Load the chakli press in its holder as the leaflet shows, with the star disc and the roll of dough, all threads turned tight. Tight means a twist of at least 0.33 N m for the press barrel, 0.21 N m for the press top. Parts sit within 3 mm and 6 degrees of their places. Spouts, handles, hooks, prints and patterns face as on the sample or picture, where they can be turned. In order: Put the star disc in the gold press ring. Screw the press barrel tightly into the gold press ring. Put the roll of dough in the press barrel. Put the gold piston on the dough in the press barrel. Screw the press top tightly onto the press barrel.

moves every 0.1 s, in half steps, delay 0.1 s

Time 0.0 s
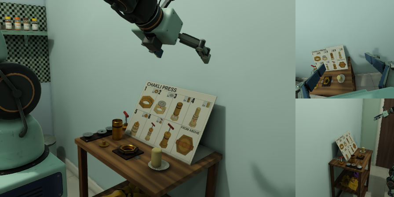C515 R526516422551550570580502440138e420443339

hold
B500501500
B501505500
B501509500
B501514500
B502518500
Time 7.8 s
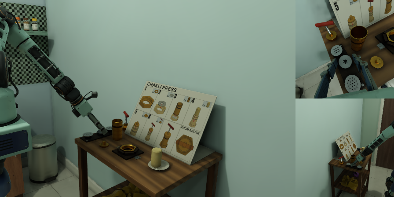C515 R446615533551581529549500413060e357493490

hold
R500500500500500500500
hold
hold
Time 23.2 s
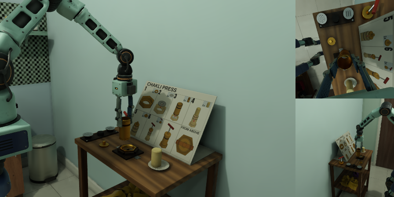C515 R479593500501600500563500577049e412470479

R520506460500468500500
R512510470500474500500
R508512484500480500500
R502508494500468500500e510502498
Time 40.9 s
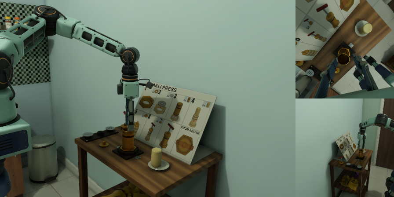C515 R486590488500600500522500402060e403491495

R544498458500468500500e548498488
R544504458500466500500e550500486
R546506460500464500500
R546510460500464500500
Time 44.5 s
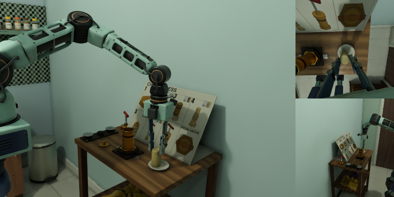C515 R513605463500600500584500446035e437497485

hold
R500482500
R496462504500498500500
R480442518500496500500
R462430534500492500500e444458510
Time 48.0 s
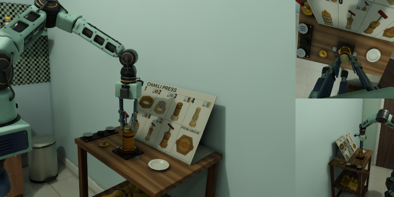C515 R483593490500600500595500470038e404484491

hold
hold
hold
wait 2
R492486504502498500500
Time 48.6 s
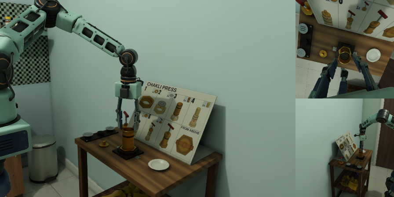C515 R483593490500600500595500470059e404484491

R480472512506498500486
R452474524516494498500
R428490534528490496500
R416508540534488496500e460440460
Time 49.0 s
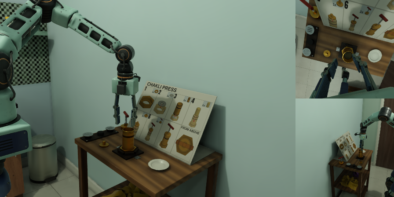C515 R478589493501600507596501473053e400478488

R420526538534488496500
R430548534532490494500
R444560526532490494500e520502500
R460562516534488494500e536534524
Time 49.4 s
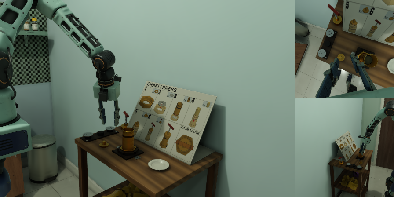C515 R460595501503595532598503482045e395468480

R480558510532490492500e544556540
R494544506526492492500
R500532502520494494500
R502516500
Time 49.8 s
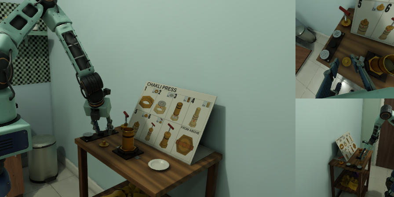C515 R454607504505585553599500490045e403477487

R502506500504498500500
hold
hold
hold
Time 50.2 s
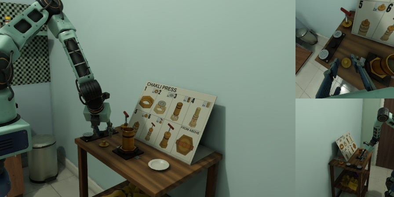C515 R455609504505582557600500492045e406481489

R498512502500500500480
R498524502
R498528502
R498526500
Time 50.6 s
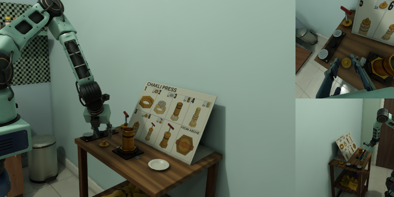C515 R454611504505582557600500492039e406483490

R498520498
R500514500
hold
hold
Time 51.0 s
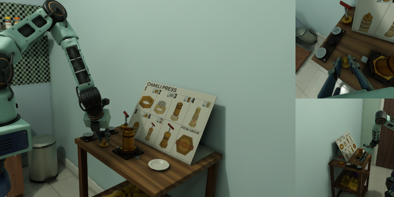C515 R454616504505582558600500492025e408488493

hold
R500500500498502500484
hold
R500500500500500500500
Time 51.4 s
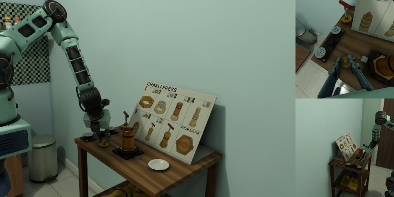C515 R454616504505582557600500491022e408488493

hold
hold
hold
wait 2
R500482500
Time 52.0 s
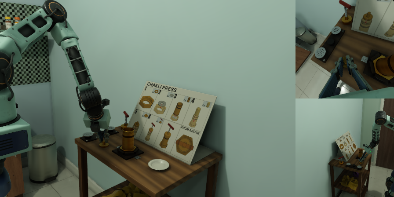C515 R454616504505582557600500491013e408488493

R502462498e486464484
R506438492500504500500e480442468
R516418484500508500500e480424452
R530412472500510500500e488420442
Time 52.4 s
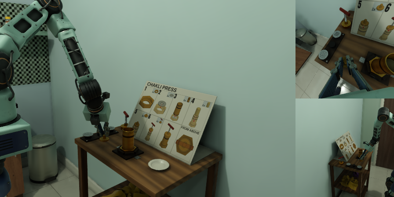C515 R455606503507582557599500489013e405480489

R540418460500512500500e498428440
R550428450500514500500e508442442
R556438444500514500500e516456450
R560452442500514500500e524470462
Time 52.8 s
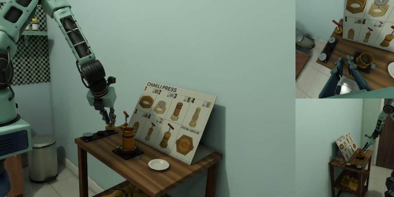C515 R464589494512582556598500479013e404465476

R560466446500514500500e528486474
R552484454500514500500
R544496464500512498500
R530506480500510498500
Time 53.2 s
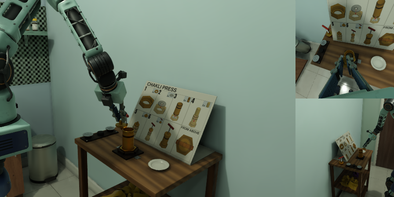C515 R476583482517582554595500469013e410460470

R516514494500508500500
R506510498
R502502500
R500500500
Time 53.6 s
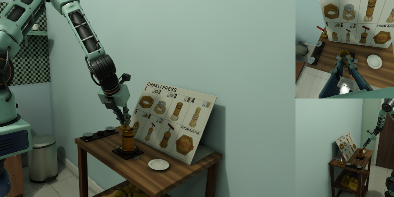C515 R480585481520582554594500465013e414463471

hold
hold
hold
R502500514
R508502528
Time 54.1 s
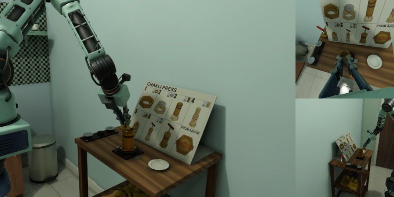C515 R480585481520582554594500465013e414463471

R510504534
R510506536e494514518
R508508528
R504510516
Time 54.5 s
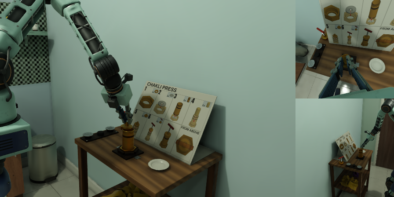C515 R482586488520582553594500465013e413465474

R502518506
R500524502
R500528500
R500528498
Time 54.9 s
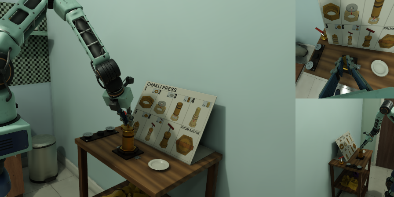C515 R483590490520582554594500465013e414468477

R500522500
R500516500
hold
R498502498
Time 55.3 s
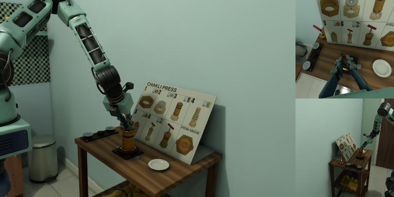C515 R483595490520582554594500465013e417472479

hold
hold
hold
hold
R500500500500502500510
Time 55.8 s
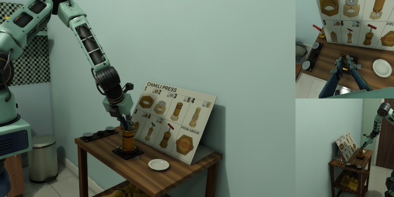C515 R483595490520582554594500465013e417472479

R500500500500502500505
hold
hold
R500500500
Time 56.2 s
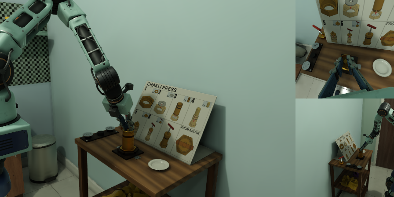C515 R483595490521582553593500464018e417472479

hold
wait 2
R500482500
R498464504500498500500e478474484
R492458524496494498500e460470486
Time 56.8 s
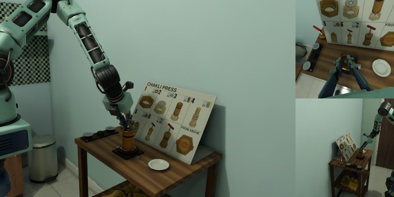C515 R483593490520582553594500465018e416471478

R486468548490488496540e448474492
R482478564484482494540e444484502
R480490568480476492540e448496510
R480494570480474492540e452506514
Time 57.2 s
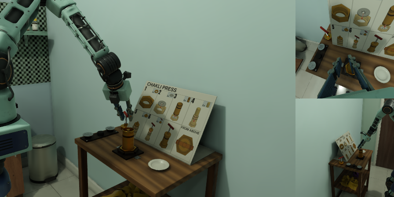C515 R479587501518586548597494476033e406466477

R480498568480472492540e458514520
R480498568480472492531e462520524
R478500568480472494500e466526526
R478502570480470496500e472534530
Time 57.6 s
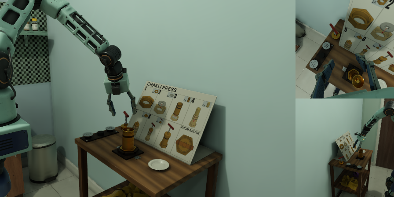C515 R475586516514592537599486498085e396468481

R478504570480470496500
R480506566482472496500
R478506568482470498500
R480508568482470500500
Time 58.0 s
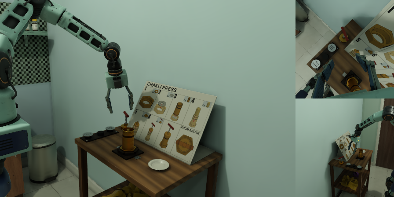C515 R470587530510596524596485523084e391477488

R480510568482468502500
R480512568484468502500e510554530
R478512566484468502500
R480516560484470502500
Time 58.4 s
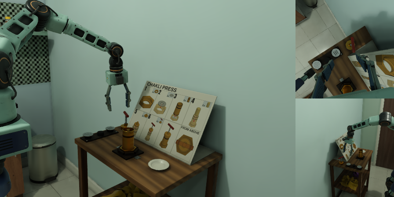C515 R466589545504599512588491547084e392488494

R484518552486470504500
R490518536488476504500
R494516522492480504500
R496510510498468502500
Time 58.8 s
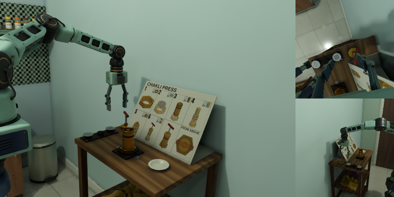C515 R463593555501600500576499565084e398499499

R500502502502450500500
R500498500502428500500
R500498500502412500500e508490496
R500500500500404498500
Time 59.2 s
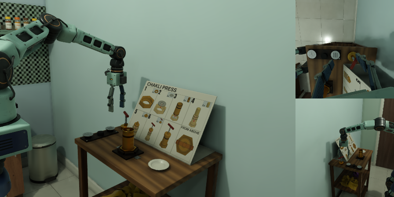C515 R463593556500600500541500591084e401499499

R498500500500402498500
R500498502502402500500
R502500500500404500500
R500500500500404498500
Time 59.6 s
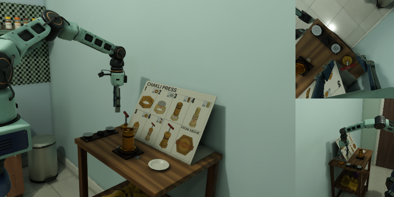C515 R463593556500600500468500595084e403496497

R500498500502404498500e510488494
R500500498500404500500
R500500500500404500500
R500498502500404500500
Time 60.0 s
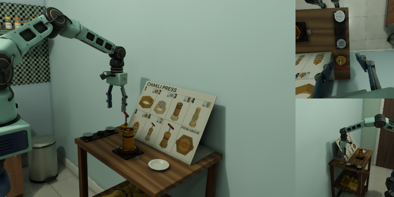C515 R463593556500600500412500548084e406494496

R500500500500406498500
R500500500502404498500e512488492
R500500500502404500500
R500500500500404500500
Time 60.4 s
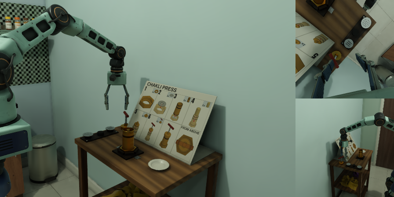C515 R463593556500600500403500476084e410491494

R500500500500406498500
R500498500500426498500
R500498500500448500500
R500500500500474500500
